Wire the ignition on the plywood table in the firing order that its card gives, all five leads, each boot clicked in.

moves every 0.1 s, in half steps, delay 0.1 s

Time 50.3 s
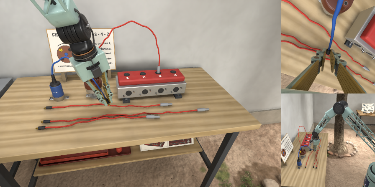C536 R462619403524596515582472550014e420447318

R486478524513530487500
R485478526513530487500
R482478526516530487500
R479476527519530486500
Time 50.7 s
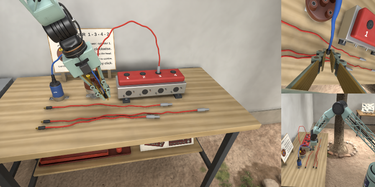C536 R458614409537591519588459525014e412446319

R476474527522530489500
R472474530524530490500
R470474530524528493500
R467472531526528494500
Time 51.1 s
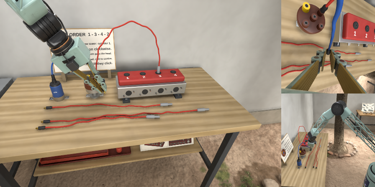C536 R453609414545586524588453501014e403445320

R465474530529526496500
R462474527531526497500
R461474524533524501500
R461474524533520505500
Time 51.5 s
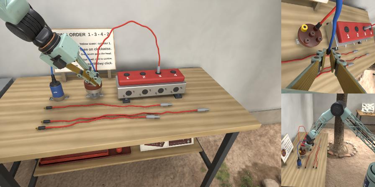C536 R445603420552579533585455474014e394444320

R461476524532518510500
R461480524533516513500
R465482522533514515500
R470486523532512520500
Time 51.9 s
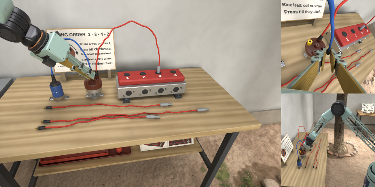C536 R437599425551574545584470454014e390441318

R474488524530510523500
R481492524529508525500
R491500523523506523500
R497506525518502520500
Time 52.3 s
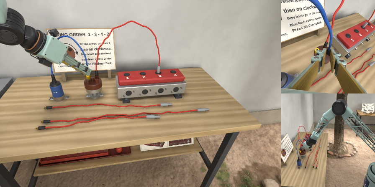C536 R433597430543571556583493445014e392440317

R508518527511500512500
R515524525
R511518515502500501500
R504506505
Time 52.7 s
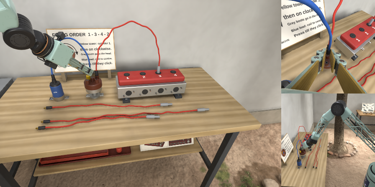C536 R435602435539571559583500444014e395444320

hold
hold
hold
hold
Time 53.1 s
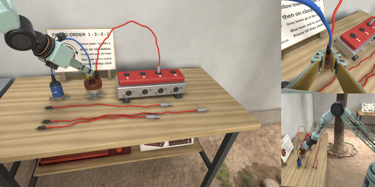C536 R435601435539571559583501444014e395444320

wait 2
R502510501498500499500
R502520501499500497500
R502526501499500497500
R498524499
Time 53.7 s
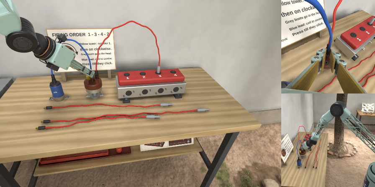C536 R435605435540570558583499444014e395446322

hold
R501510498
hold
hold
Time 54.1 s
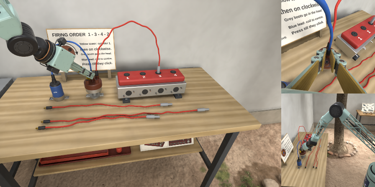C536 R435606435540570559583499444014e395447323

hold
hold
hold
R499510497
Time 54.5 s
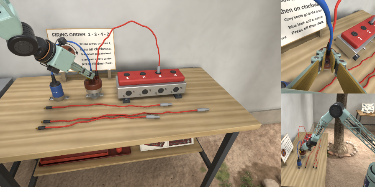C536 R435606435540570558583499444014e395447323

R499518497
R501524498
R501528498
hold
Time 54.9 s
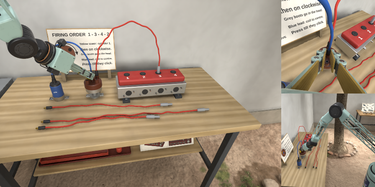C536 R435608435541569560583499444014e395449324

hold
R501508498
R501498498
R499496497
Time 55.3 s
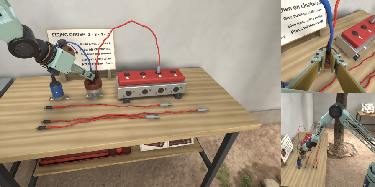C536 R435608435540571558583499444014e395448323

R499496497
hold
hold
hold
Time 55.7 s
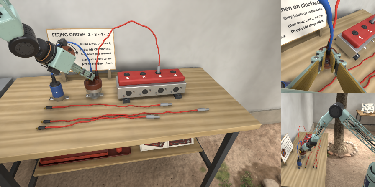C536 R435608435540571557583498444014e395448323

R499496497503500499510
hold
hold
hold
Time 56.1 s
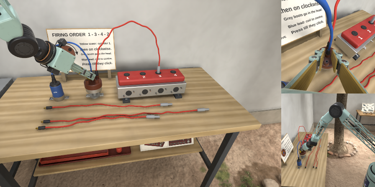C536 R435607435540570559583499444024e395448323

hold
hold
R489480485
R478464468
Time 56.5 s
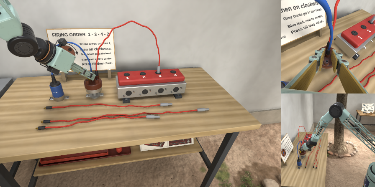C536 R434606434541570558583499444024e394446322

R475460451493506495500
R480482445486514493500
R479498442483522493500
R478506436482526498500
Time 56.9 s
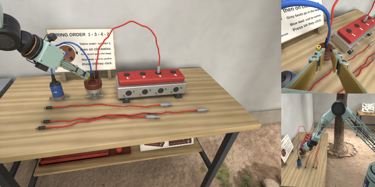C536 R429600423547572551578493438024e387440317

R473514433481528506500
R464518432481530514500
R459520433482530519500
R454524440482528526500
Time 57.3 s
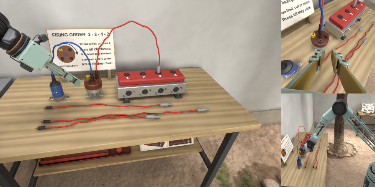C536 R421604408548582531564492423024e382437315

R455520445484524530500
R457518453485522533500
R459518460485520533500
R462518464486518534500
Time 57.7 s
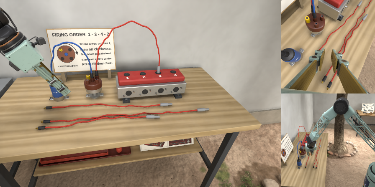C536 R413607399535592519554496416024e383435313

R465518466488516535500
R468516469487516537500
R469516471487514537500
R472518471488514538500
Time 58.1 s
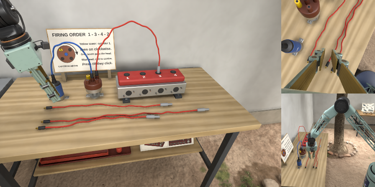C536 R406610392515598508544501410024e389434312

R474518470489514541500
R478518473488512543500
R479516474488512543500
R482514473488512543500
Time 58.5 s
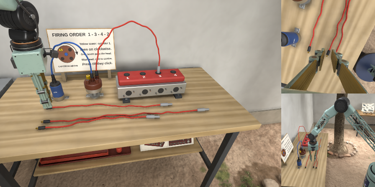C536 R401613386490600500535504406024e399437313

R485514475488512543500
R489516478488510543500
R491518477488510543500
R496516478488510543500
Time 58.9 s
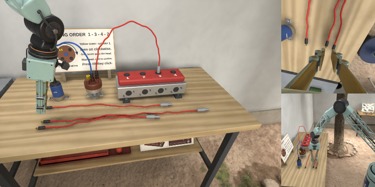C536 R398617380461592493526503403024e412443317

R496516481488510543500
R498516482488510543500
R499516484489508541500
R502516487491506535500
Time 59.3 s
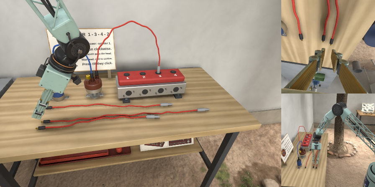C536 R397619376440579489520501402024e426455322

R502516489492506526500
R502510494496504517500
hold
hold
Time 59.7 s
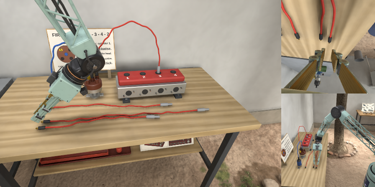C536 R397621375430571488517500401024e433463324

hold
R501522498498500499508
R501540498
R498552499
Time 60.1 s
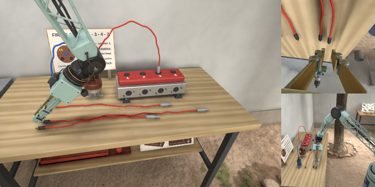C536 R397625374431571488517500402025e433466326

R500550500500502500500
R500546500
R500534500
R500516500
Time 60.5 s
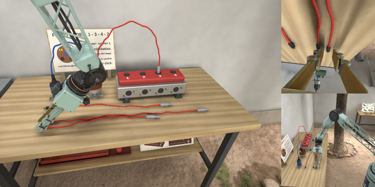C536 R397635374430570488517499401032e435473329

R500504500
hold
R500500500501500498468
hold
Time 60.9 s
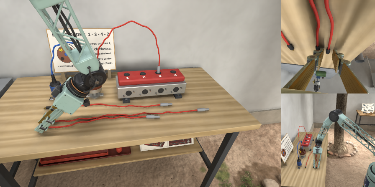C536 R397635374430571488516500401032e435473329

R500500500500500500500
hold
hold
hold
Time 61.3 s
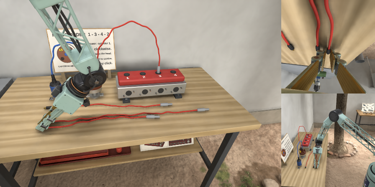C536 R397635374430571488516500401014e435473329

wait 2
R500478500
R500460500501500498500
R502460504503498488500
R504478508506496477500
R505488511509496470500
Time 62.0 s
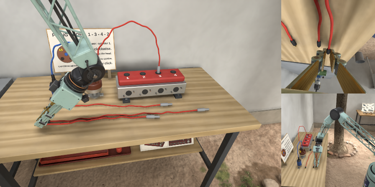C536 R398629375434574490517501401014e431464326

R508488513510496464500
R509484516512496462500
R511476520511496459500
R511468522511496459500
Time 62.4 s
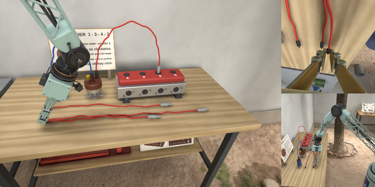C536 R400625378456590495520505402014e419451320

R511460527511498459500
R513454531511498459500
R513448538511496459500
R514444546511496459500
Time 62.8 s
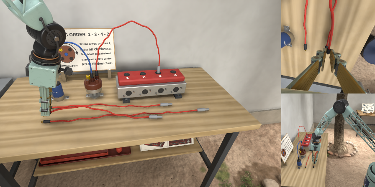C536 R402617384478598502523507403014e405438314

R519442554511498459500
R520444562511498459500
R522446571511498459500
R525452577511498459500
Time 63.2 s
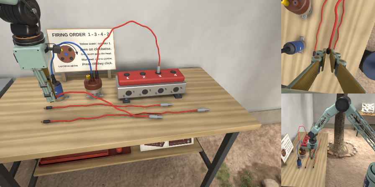C536 R406606395504600509527508404014e393433310

R527456584512498457500
R528464590513498456500
R529474592513498456500
R532482595513498456500
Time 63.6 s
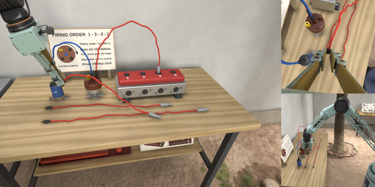C536 R412597413529594515530506405014e384437315

R533488593515496457500
R532498587515496457500
R531504579515496457500
R529514571514496461500
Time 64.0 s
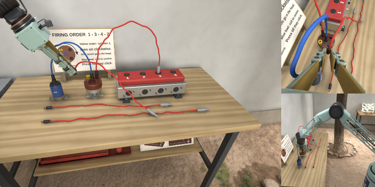C536 R419596433555581523534504406014e377450325

R531520558513496467500
R532526539507498478500
R528528519
R517518507
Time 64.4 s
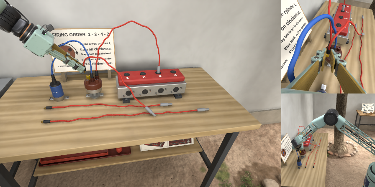C536 R425600441565571526535502406014e375461332

R506508502503498499500
hold
hold
hold
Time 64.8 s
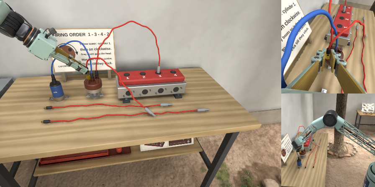C536 R426601442566570528536504407014e375461333

hold
hold
hold
hold
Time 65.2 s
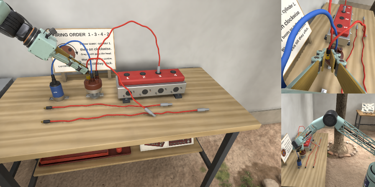C536 R426601442566570528535504407014e375461333

R500510500497500498500
R500520500494500498500
R502528501495500497500
R500528500
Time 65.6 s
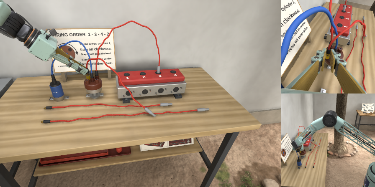C536 R426604442566571526535501406014e375464335

R500528500
R500532500
R502530501
R502520501
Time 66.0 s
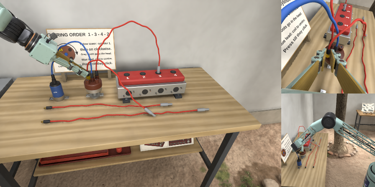C536 R426607442568568526535501406014e373467336

R503508499
R503498499
R503496499
hold
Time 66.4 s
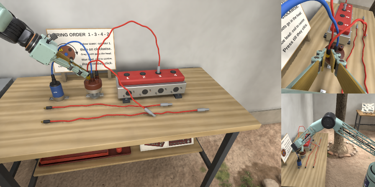C536 R426607442566570526536501407014e375466335

hold
hold
hold
hold
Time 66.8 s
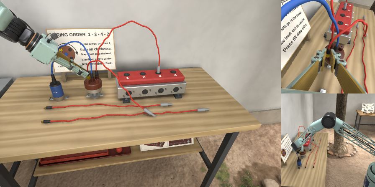C536 R426607442566570526536501407014e375466335

R500498500500500500510
hold
hold
hold
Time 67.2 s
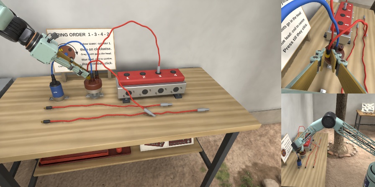C536 R426607442566570526536501407024e375465335

hold
hold
R483482493
R466464482498498499500
R462454460492490497500
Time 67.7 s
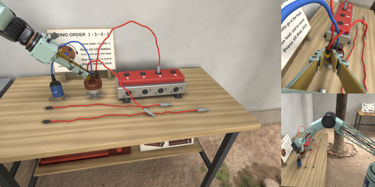C536 R424605441566570526536501407024e373462333

R473464440486482495500
R493476425480476494500
R511486420478472493503
R530496421478470493500
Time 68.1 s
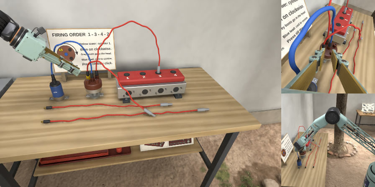C536 R420598428565570530550490414024e372449324

R541500422477472491503
R552504427478472490500
R560510434478472490500
R569512438478474490500
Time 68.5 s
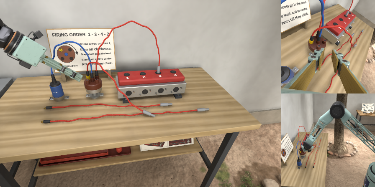C536 R430598411562570535568473432028e379440317

R576514443479474488504
R583518450479472488500
R589522454480472486500
R595524461480472486500
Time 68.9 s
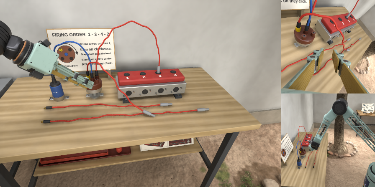C536 R445601401561569538577459450032e392438315

R597526465482472488503
R599526468482472488500
R600526471483472486500
R600526474483472486500
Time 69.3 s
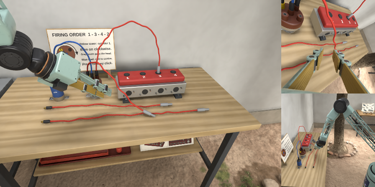C536 R466607394559569541580446474035e409440314

R602528478483470486500
R600530481481470485500
R595530485483472486500
R591528487483472486500
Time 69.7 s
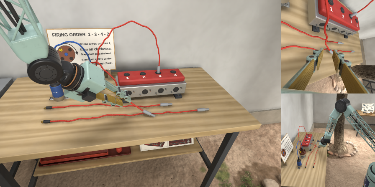C536 R487613389557569545577436500035e427445313

R586526488483470486500
R574526490483470486500
R562522494484472484500
R546518497487478487500
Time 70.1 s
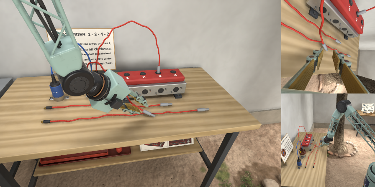C536 R504619387554569548568430524035e442450311

R532518500491484492500
R516512501496492495500
hold
R500498500
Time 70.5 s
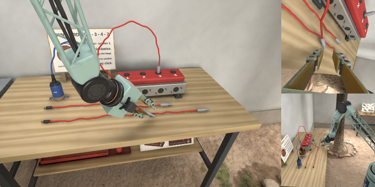C536 R510622387553569549560428535035e446452310

hold
R500500500
hold
R499500502
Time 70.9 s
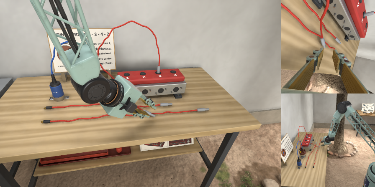C536 R510621387554569549560428535035e446452310

R499500502
hold
hold
hold
